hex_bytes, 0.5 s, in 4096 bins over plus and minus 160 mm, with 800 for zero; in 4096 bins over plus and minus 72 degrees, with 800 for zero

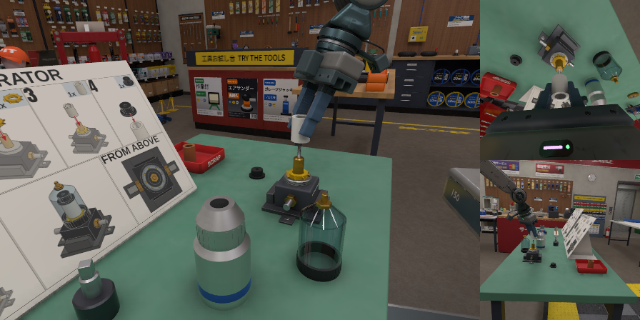R 100 130 460, -40 91 -13, 32 0 -95, 30. Camera 1085, -1 38 93, 100 3 0

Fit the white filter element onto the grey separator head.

8628018DB800800800D09
